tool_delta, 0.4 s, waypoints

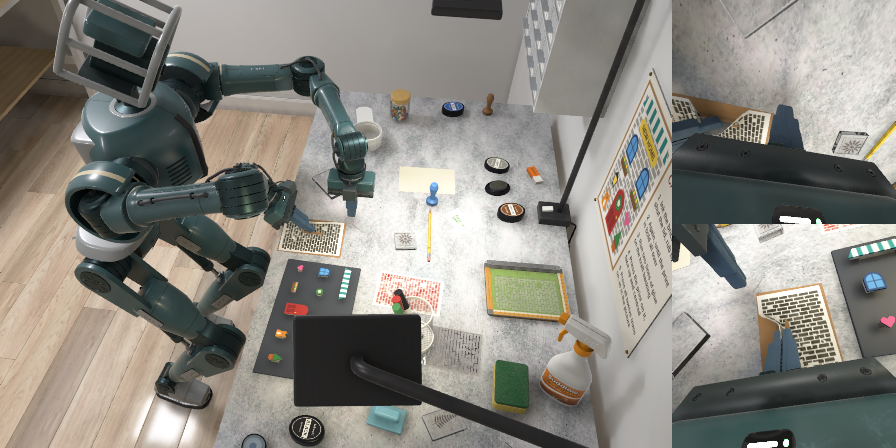R -84 1062 979, 70 71 -10, -14 0 -99, 0. L 22 1046 1015, 1 100 -1, 99 -1 -15, 0. Base. Camera 1086, -1 73 68, 100 2 0

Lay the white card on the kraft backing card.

R496500504502500502512 L535536450500501502540 B500500500
